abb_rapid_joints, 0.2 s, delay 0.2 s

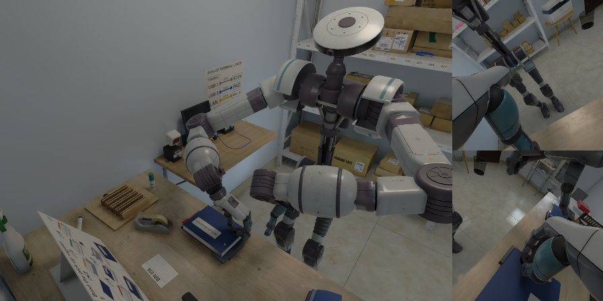R joints 64 41 -65 102 92 -72 -51, 571 -53 81, -1 -2 -100, -21 98 -1, 14, tips 20 44 152, 33 82 153, 9 75 153. L joints 97 36 -101 106 -59 91 69, 477 85 158, -1 0 -100, 100 3 -1, 119, tips 21 38 137, 30 -152 137, 6 -153 139. Torso joints 559. Base. Camera 1176 430 916, -63 -57 -52, -67 74 1
T_ROB_R: MoveAbsJ [63.6,40.5,-65.1,102.0,92.2,-71.7,-50.5], vmax, fine, tool0;
T_ROB_R: g_MoveTo 14.2;
T_ROB_R: Set_thumb [20.5,43.8,151.8];
T_ROB_R: Set_index [33.1,81.6,153.0];
T_ROB_R: Set_middle [8.7,75.2,152.9];
T_ROB_L: MoveAbsJ [97.3,36.0,-101.4,106.2,-59.3,91.0,69.2], vmax, fine, tool0;
T_ROB_L: g_MoveTo 119.0;
T_ROB_L: Set_thumb [21.5,37.6,137.1];
T_ROB_L: Set_index [29.7,-152.3,137.4];
T_ROB_L: Set_middle [5.7,-153.2,138.5];
Set_torso [558.7];
Set_base [0.0,0.0,0.0];

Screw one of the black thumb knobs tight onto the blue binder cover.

T_ROB_R: MoveAbsJ [55.3,44.8,-60.1,115.1,63.1,-62.1,-1.9], vmax, fine, tool0;
T_ROB_R: g_MoveTo 0.0;
T_ROB_R: Set_thumb [25.5,68.9,142.3];
T_ROB_R: Set_index [32.3,72.2,150.6];
T_ROB_R: Set_middle [8.0,63.9,148.0];
T_ROB_L: MoveAbsJ [97.3,36.0,-101.4,106.1,-59.3,91.0,69.1], vmax, fine, tool0;
T_ROB_L: Set_thumb [21.9,37.1,136.3];
T_ROB_L: Set_index [29.8,-153.1,137.7];
T_ROB_L: Set_middle [5.4,-153.8,138.7];
Set_base [-0.1,0.1,0.0];
